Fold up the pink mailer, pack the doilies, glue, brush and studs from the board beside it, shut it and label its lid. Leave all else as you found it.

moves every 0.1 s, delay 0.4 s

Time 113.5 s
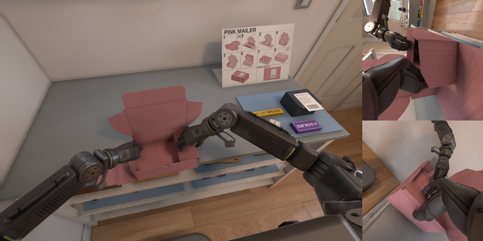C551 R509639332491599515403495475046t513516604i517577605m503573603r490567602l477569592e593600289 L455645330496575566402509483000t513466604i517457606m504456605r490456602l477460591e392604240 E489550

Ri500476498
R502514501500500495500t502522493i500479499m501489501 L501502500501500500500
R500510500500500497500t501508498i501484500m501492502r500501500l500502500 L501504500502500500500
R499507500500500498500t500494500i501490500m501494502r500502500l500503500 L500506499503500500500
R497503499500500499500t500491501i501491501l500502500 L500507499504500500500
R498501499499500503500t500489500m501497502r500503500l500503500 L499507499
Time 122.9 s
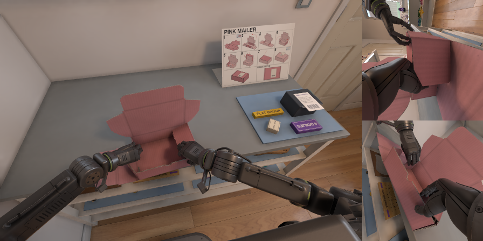C551 R504640320489597522426478564029t514528603i517567608m503574606r490581602l476581589e597608269 L455646330496572570402510483000t513466604i518457606m504456606r490456602l477462591e392604237 E489550

Rt499497501m500498500
Rt499496502i500503501
Rt499496501m500501501 Lt507474487l501501499
Rr500496499
R501500500l500499500
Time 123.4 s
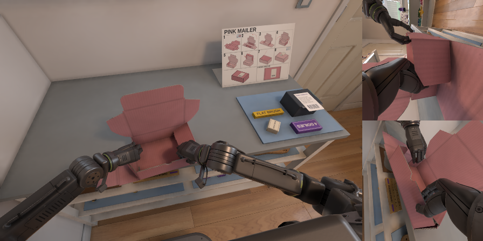C551 R504641320496599516423487562015t514530603i517556604m503559604r490560603l477559592e595607275 L455646330496572569402510483000t513466604i518457606m504456606r490456602l477462591e392604237 E489550

Rm500499500
Rr500497500
hold
R501501500501499499500
R502506500503497496500
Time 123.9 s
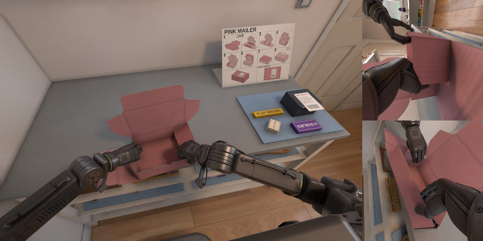C551 R504641320497599516423487562022t513525604i517558605m503560605r490557602l477557592e595607275 L455646330496572569402510484000t513466604i518457606m504457606r490456602l477462591e392604237 E489550

R503511501505496493500t500499500
R505514501507494490500
R506515502508493489500
R507514502508493489500
R507512502507495490500
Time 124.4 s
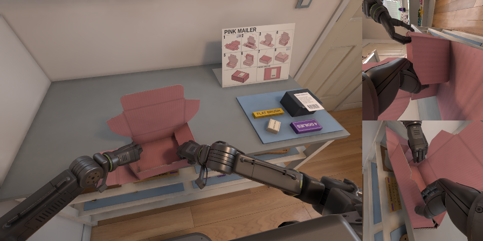C551 R504642320499598518421488561021t513525604i517558605m503559605r490556603l477556592e595607275 L455646330496572569402510484000t513466604i518457606m504457606r490456602l477462591e392604237 E489550

R506508501505497493500
hold
hold
hold
hold
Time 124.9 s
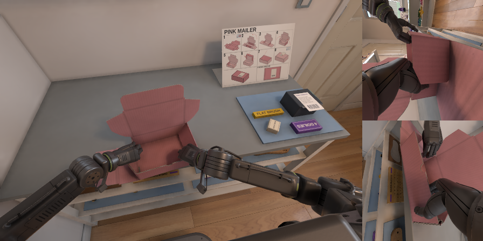C551 R507647321511595529415494552023t513523604i517558605m503559605r490555602l477556592e594608276 L455646330496572569402510484000t513466604i518457606m504457606r490456602l477462591e392604237 E489550

R501501500499499501500i500501500m500501500r500501500
R501501500498498501500t499491502i500509502m500509501r500508502l499508500 L501505500
R502502501498497502500t499476502i500520502m500522502r500521502l499521499
R502502501497497502500t499490502i500505501m500504501r500504499l500510500 L500506500
R502501501497497502500t500497499i500498498m500498499r500504499l501504499 L500506499
R502501501497497502500t500504498i500497498m500493498r500501498l501498499
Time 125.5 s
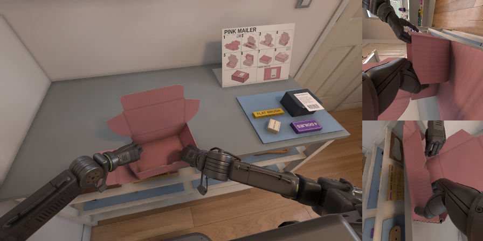C551 R508648321512595530414495551023t513523604i517559605m503560605r490556602l477556592e595607276 L455646330496572569402510484000t513466604i518457606m504457606r490456602l477462591e392604237 E489550

Ri500500498r500501498
Rl500501500 L500507500
Rr499499499
hold
Lt504470483i498518491m500508495r500503498l500499501
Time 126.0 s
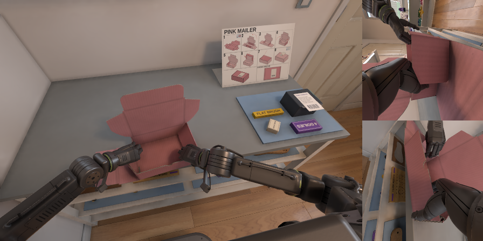C551 R508648322509596527412494548043t513512605i517568606m503567606r490569603l477569592e597605277 L455646330496572570402510484000t513466604i518457606m504457605r490457602l477462591e392604237 E489550

Rr500498500
hold
hold
R499499503497499495500r500497501 Li498520490r501503499l502501499
R498498507495499490500
R496497509494499485500
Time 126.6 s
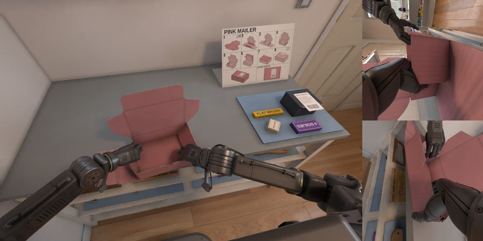C551 R508648322508596527412494547044t512511605i517568605m503567605r489569601l477570592e597605277 L455646330496572570402510484000t512465604i518456606m503456605r489456602l476461592e392604237 E489550

R497497510494499484500
R499498508495500486500r499499500
R503500506497501489500
R505500504498502492500
R507501503498502494500
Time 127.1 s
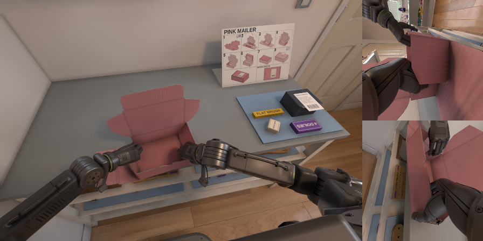C551 R508648324519596522412506546044t512511605i517568605m503567605r490567602l477570592e593605281 L455646330496572570402510484000t512465604i517456606m502456605r490456602l476461591e392604237 E489550

hold
R503501502
hold
R501500501
hold
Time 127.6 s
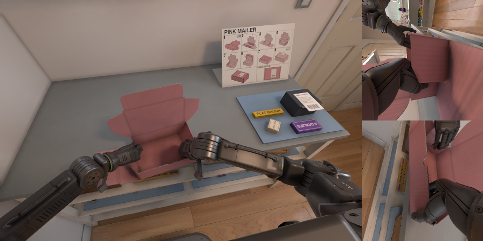C551 R510648325532593517414521547044t513511605i517568605m503567605r489569602l477570592e587605287 L455646330496572570402510484000t511465604i517456606m502456605r490456602l476461591e392604237 E489550

Lt506471484
R503500500501499503500t500498500i500503500m500503500r499500500l500502500
R505501498502497507500
R508502498502492510500r500501500
R509502499500487511500
R510502502499482511500
R509501503497479510500r500498500
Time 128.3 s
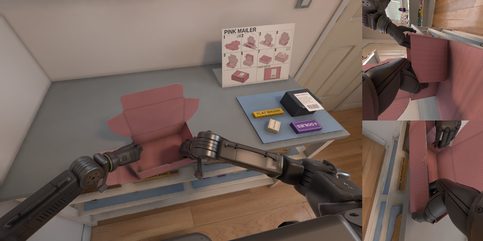C551 R510648326532593517414521546045t513510605i517568605m503568605r489569602l477571592e588605287 L455646330496572570402510484000t512465604i517456606m502456605r490456602l476461591e392604237 E489550

R509500504496478508500
R508500505495477506500r500497500
R508499506494477505500
R507499507494476503500
R506498507494476502500r500496500
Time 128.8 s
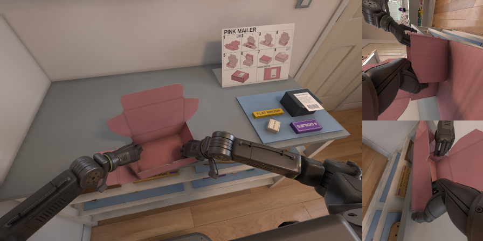C551 R513648326515596522405509529049t513509605i517570605m503570605r489572602l477572592e597599284 L455646330496572570402510484000t512465604i517456606m502456605r490456602l476461591e392604237 E489550

R505499507495476501500
R505499507496477500500r501496500
R504499507496478499500m500498500
R503499506497482499500i500499500
R502499504498489500500
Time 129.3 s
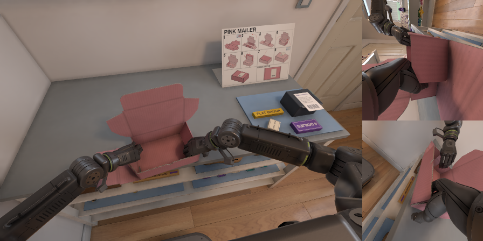C551 R515648328503598517400504495049t513509605i517570605m503571605r489572602l477572592e600592288 L455646330496572570402510484000t512465604i517456606m502456605r490456602l476461591e392604237 E489550

Rm500497499
Rr500498499
Ri501497500m500497499
Ri501496501m500497500r500499499 Lt507472484i499521489
Rt500502500i500498500m500499500r500499500l500497500
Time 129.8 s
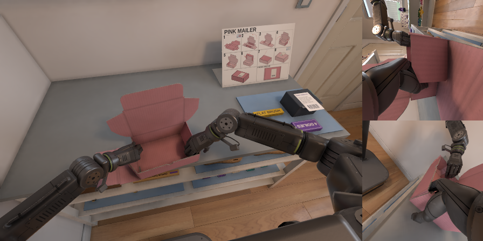C551 R516648330499599512406504467050t513509605i517572605m503572606r490570602l477572592e597591293 L455646330496572570402510484000t512465604i517456606m502456605r490456602l476461591e392604237 E489550

R501500500501499500500t500504500i500499500m500499500r500500501l500495500
R501501500t500504500i500501500m501500500
R500502500t500504500m500499500l500496500
R499503500t500504500m500499500l500495500
Rt500504500i500501500m500499500l500495500
R499502499t500504500l500495500
R499502499t500504500l500501500
